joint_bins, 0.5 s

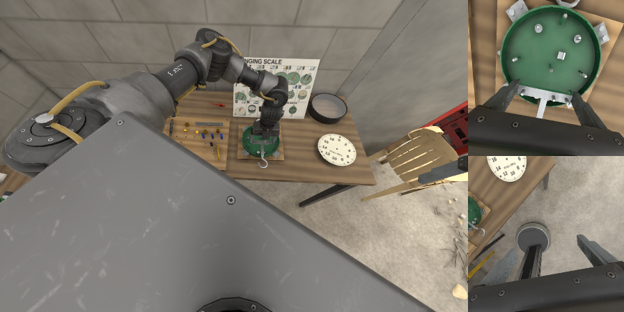R joints -32 146 36 127 -53 28 170, 422 -301 408, 0 0 -100, 0 -100 0, 110. L joints 80 17 -112 83 -64 -6 8, 526 156 70, 0 0 -100, 52 -85 0, 95. Torso joints 897. Base. Head 34 63. Camera 102 36 724, 37 26 -89, 56 -83 0

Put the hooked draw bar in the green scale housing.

128 128 128 128 128 128 127 255 121 124 126 117 134 126 122 198 128 128 128 128 128 128
